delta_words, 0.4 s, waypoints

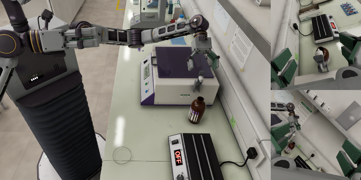R -124 284 552, 95 7 31, 31 -41 -86, 112. L 317 563 765, 1 59 -81, -100 -1 -2, 105. Camera 857, -1 67 74, 100 1 0

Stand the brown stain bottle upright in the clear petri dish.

R away 2 tipaway 0 L left 9 up 22 near 17 tipaway 3 ccw 20 tipleft 1
